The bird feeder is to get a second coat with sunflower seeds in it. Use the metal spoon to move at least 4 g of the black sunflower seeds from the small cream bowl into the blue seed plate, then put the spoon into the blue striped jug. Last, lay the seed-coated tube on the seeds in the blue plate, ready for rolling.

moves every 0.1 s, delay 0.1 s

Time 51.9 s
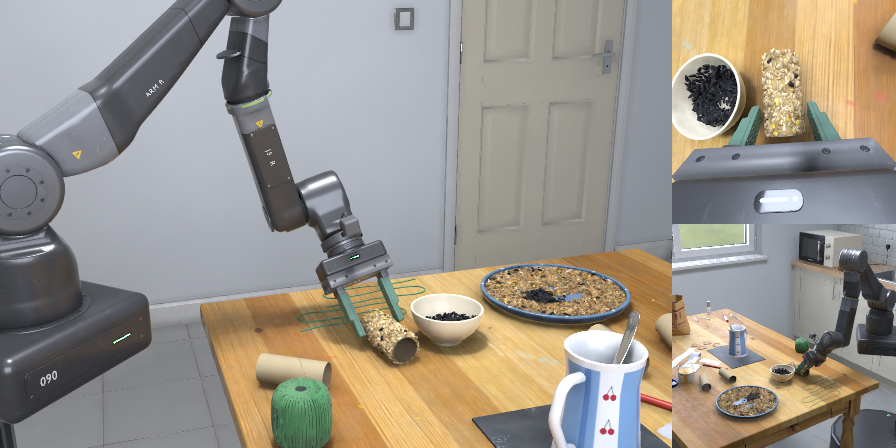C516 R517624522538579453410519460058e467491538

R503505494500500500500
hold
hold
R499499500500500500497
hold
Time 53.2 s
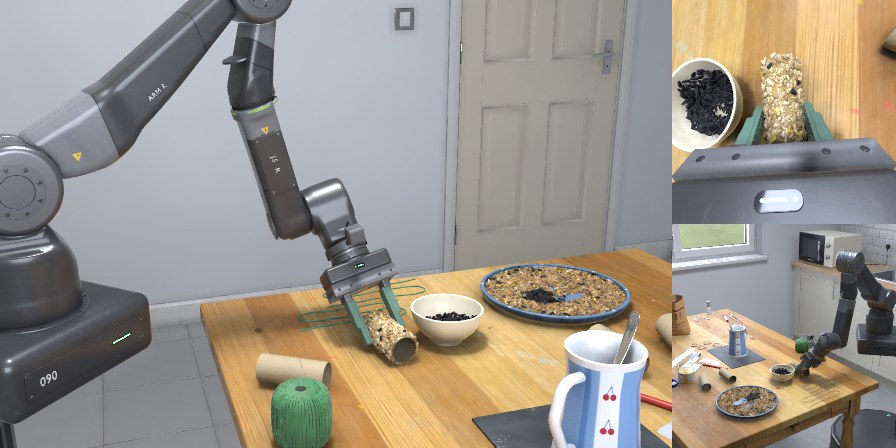C516 R518625520538580452410519460048e470493536

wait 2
R497489498
R495478498
R492467498499496502500
R493460500497491505500
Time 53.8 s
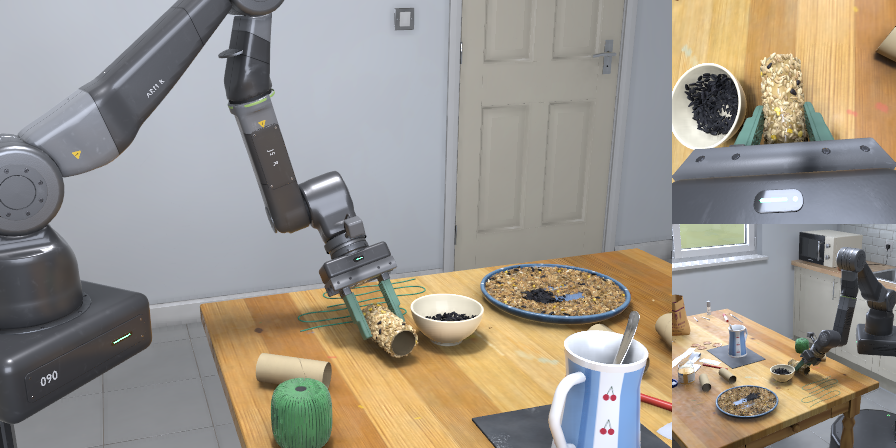C516 R518621519538580453410519460048e467489535

R503456506496487506500
R516459512496485506500
R530467517497484506500
R539476520498485506500
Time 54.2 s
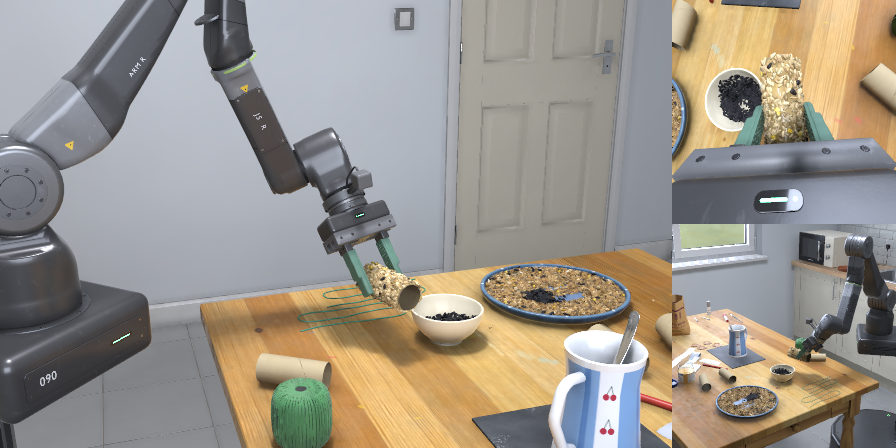C516 R519603522539581456418510444048e457476531

R544484522498485505500
R545490523499486504500
R546495523499487504500
R547498523499486503500
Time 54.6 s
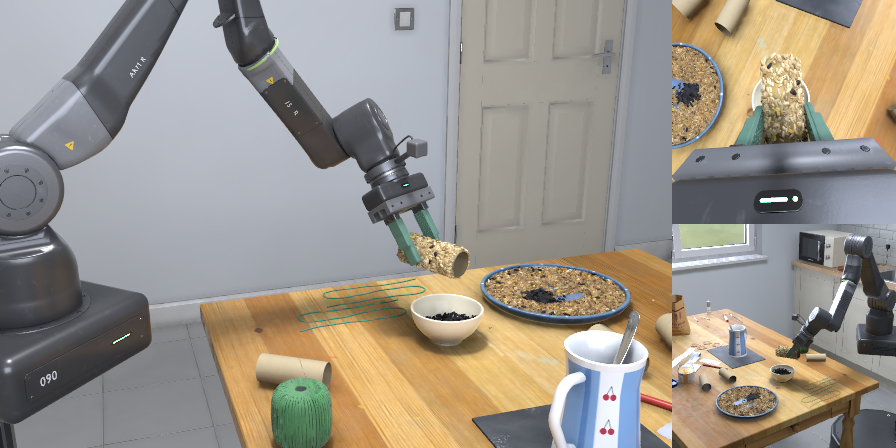C516 R541596532542583464433501426048e460480532

R547501523500486502500
R546503522500487502500
R546507522500487502500
R546509522501486501500
